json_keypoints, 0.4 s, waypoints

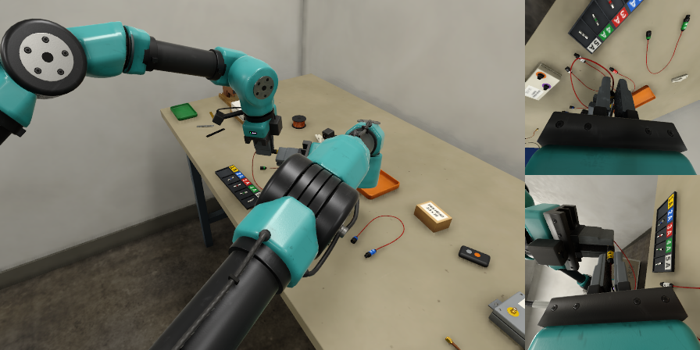R 775 -40 139, -23 97 -1, 41 9 -91, 9. L 773 10 152, 19 1 -98, 96 22 19, 11. Camera 165 -393 600, 67 46 -59, 54 -84 -4
{"right": {"points": [802.0, -157.1, 139.9, 768.8, -41.5, 152.3, 780.6, -38.9, 126.0]}, "left": {"points": [750.7, 8.3, 269.7, 787.9, 13.2, 154.7, 758.5, 6.5, 149.0]}}

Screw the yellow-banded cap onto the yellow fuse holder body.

{"right": {"points": [800.4, -157.1, 144.4, 774.6, -40.0, 154.7, 772.7, -40.3, 134.8]}, "left": {"points": [750.5, 8.3, 270.1, 782.5, 12.2, 154.1, 763.3, 7.8, 150.4]}}
